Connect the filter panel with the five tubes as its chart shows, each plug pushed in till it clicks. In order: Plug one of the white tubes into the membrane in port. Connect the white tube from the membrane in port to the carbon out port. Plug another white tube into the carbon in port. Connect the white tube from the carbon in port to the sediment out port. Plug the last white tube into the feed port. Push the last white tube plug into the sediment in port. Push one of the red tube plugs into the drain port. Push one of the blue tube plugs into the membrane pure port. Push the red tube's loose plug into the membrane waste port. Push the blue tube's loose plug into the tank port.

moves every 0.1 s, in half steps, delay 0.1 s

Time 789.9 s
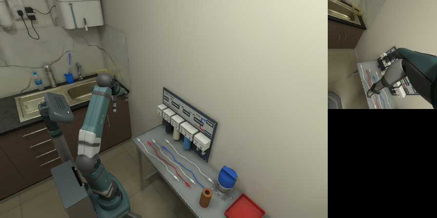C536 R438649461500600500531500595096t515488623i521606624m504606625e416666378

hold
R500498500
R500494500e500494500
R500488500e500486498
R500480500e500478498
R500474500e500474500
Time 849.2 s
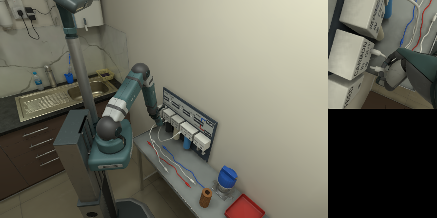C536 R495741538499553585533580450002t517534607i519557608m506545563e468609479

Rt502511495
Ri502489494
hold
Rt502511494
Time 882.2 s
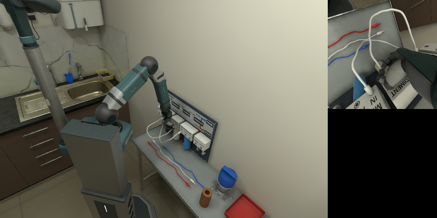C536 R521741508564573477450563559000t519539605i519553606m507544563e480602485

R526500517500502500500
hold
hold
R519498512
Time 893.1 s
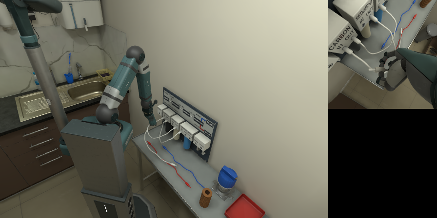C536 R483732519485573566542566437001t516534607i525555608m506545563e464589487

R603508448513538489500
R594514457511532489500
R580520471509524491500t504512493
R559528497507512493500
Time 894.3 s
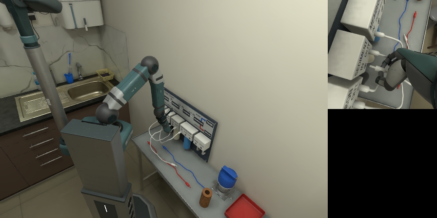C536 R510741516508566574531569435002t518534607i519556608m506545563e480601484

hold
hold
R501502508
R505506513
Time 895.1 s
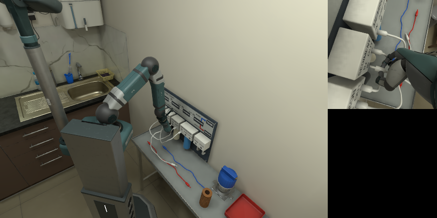C536 R511742518508566574531569435002t518534607i520557608m506545563e480603486

R519494510
R519494508
R515494508
hold
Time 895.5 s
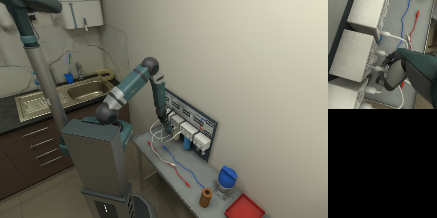C536 R513742519508567574530569435002t517534607i520557608m506545563e481603486

hold
R513494506
R515494508t503518490i503482489m500500501
R519494510t504526483i504476482
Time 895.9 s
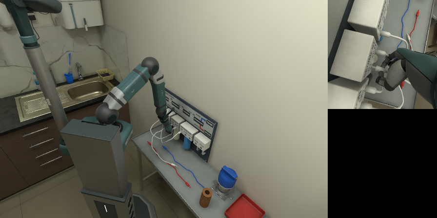C536 R513742520508566574530570435002t517534606i519557608m506545563e481603486

R521496511t504526482i505476481
R521496511
R519496512m500500499
Rt506524483i506476482
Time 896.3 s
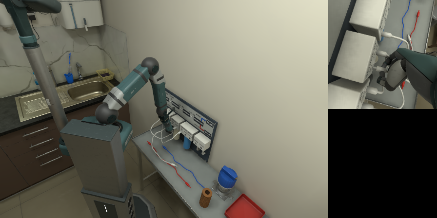C536 R514742520508567574530569435000t515536606i518557608m506545563e481603486

R515494510t505518489i504482488m500500502
R513496508t504506497i501496496m500500506
R507496505t503496502i499506500m500497509
R500496498t503494502i499507500m500499508
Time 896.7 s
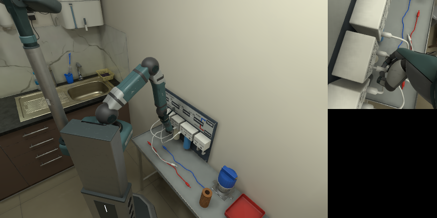C536 R514742520508566574530569435002t516535606i518560607m506544568e481603485

R489496489t502493502i499506500
R480496482t501504500i501496500m500501503
R480500484t500506499i500495500
R485502490t500505499
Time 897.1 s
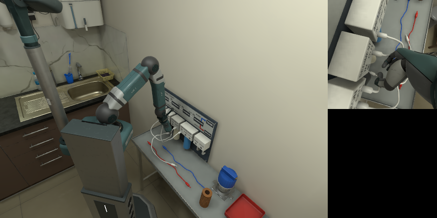C536 R511741516508566574531569435003t518534607i518561608m506544574e480601485

R493500495500500500500t500503499i501495500
Rt500501500i501495500
R500500500i501495500
R502500502t500501500i500495500
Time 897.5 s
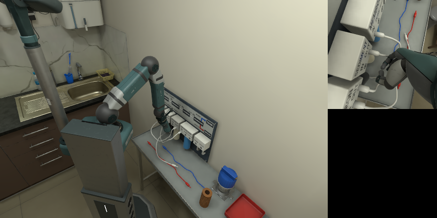C536 R510741516508566574531569435000t518536607i519556608m506544574e480601484

Rt500502500i500495500
Rt500503500
R504500502t500504500
R509500507t500505500
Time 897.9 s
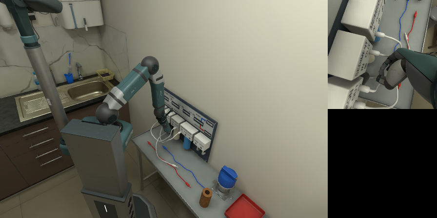C536 R511741516508566574531569435000t518539607i519552608m506544574e480601485

R511500509t500500499i500499499
R509498509t500504497i501495497m500500497
R509498509t502512492i503487491
R511498509t503521485i505480484m500500497
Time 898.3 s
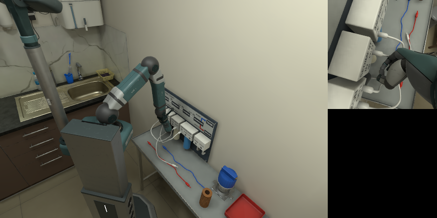C536 R513741518508566574531569435000t518540606i519551607m506544572e480602485

R513498510t504524481i505478481m500500497
R513498512m500500497
R515498512m500500497
R517496512i506478481m500500497
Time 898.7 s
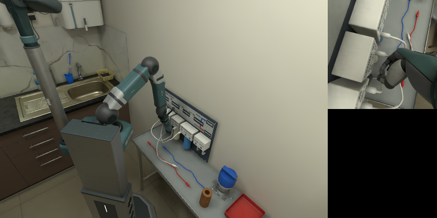C536 R514741520508566574530570435000t518541606i519551607m506544568e481602485

Rm500500497
Rm500500497
Rm500500497
hold
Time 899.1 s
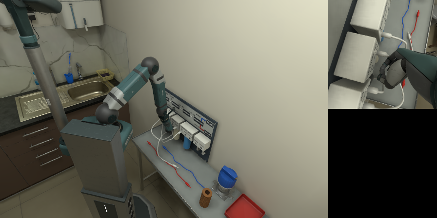C536 R514741520509566575530570435000t517541606i519551607m506544565e481602485

Rm500501498
hold
hold
hold
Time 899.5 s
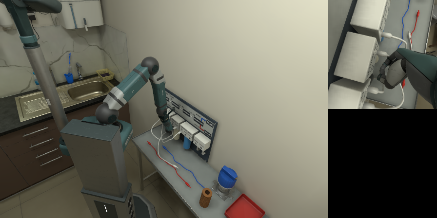C536 R514741520509566575530570435000t517541606i519551607m506545563e481602485

hold
hold
hold
hold
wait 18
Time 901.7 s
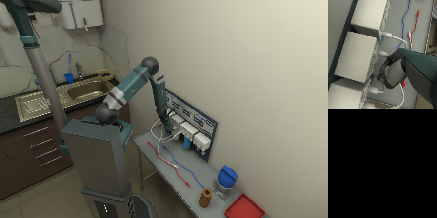C536 R515741520509566575530570435000t517541606i519551607m506545563e481602485

hold
hold
hold
hold
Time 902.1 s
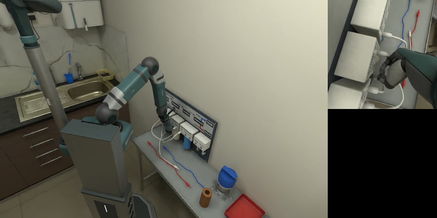C536 R515741520509566575530570435000t517541606i519551607m506545563e481602485

hold
hold
hold
hold
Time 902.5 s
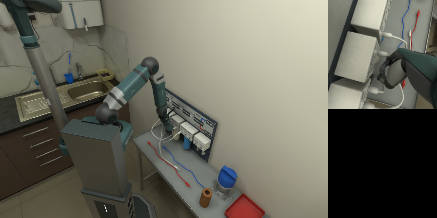C536 R515741520509566575530570435000t517541606i519551607m506545563e481602485

hold
hold
hold
hold
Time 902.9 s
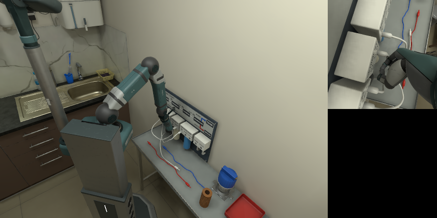C536 R515741520509566575530570435000t517541606i519551607m506545563e481602485

hold
hold
hold
hold
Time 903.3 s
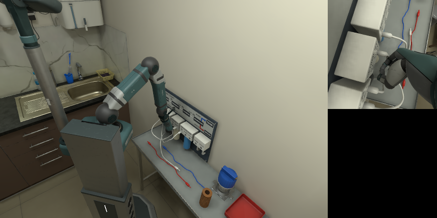C536 R515741520509566575530570435000t517541606i519551607m506545563e481602485

hold
hold
hold
hold
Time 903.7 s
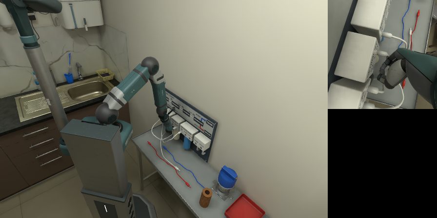C536 R515741520509566575530570435000t517541606i519551607m506545563e481602485

hold
hold
hold
hold
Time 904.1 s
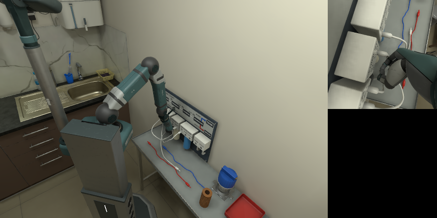C536 R515741520509566575530570435000t517541606i519551607m506545563e481602485

hold
hold
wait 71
R504496498
R497496494t503517487i504484487m500500502
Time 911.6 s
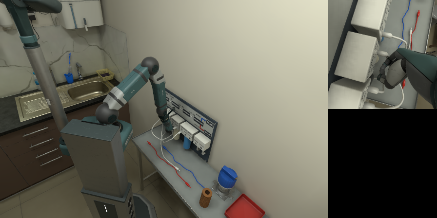C536 R514741520509566575530570435000t517541606i519551607m506545563e480602485

R493496491t501503496i500500496m500497504
R491494487t500489501i498513500m500499509
R491480473498500500500t500486502i498516501m500499506
R491466457498502500500i498515502m500500504
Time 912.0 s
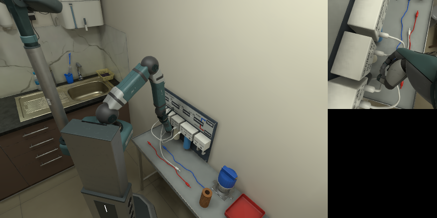C536 R512739517509566574530569435002t518534606i518560607m506543570e480600484

R484454444496500500500t500494500i499506501m500500502
R477450437492492499500m500500504
R469452438488480499500i500499500
R465456439486472500500i500499500
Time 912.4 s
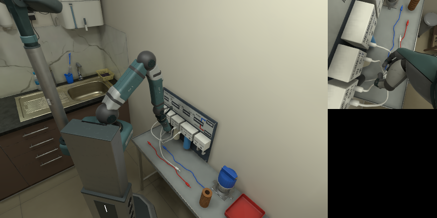C536 R507729504505570571536566433011t518528606i517567608m506543574e475588474

R468464450486472500500
R472474462490476501500
R484486478494486501500
hold
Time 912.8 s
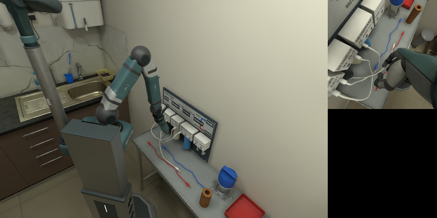C536 R501723495493575565547560435011t518528606i517566608m506543574e470582467

hold
hold
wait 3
R502500500
hold
